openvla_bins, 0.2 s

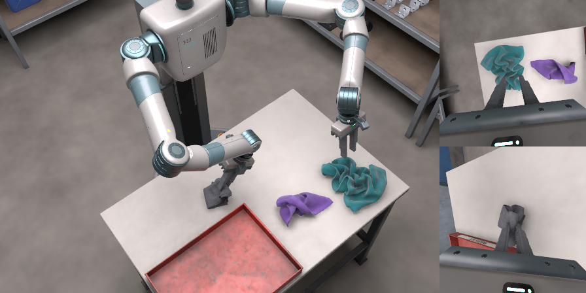R 14 159 1870, -36 69 63, 82 -9 57, 16. L 483 17 1757, 19 69 70, -79 53 -31, 37. Base. Camera 1690, -6 -57 -82

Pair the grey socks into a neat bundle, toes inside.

131 127 128 126 126 129 66 128 128 128 128 128 128 73 128 128 128
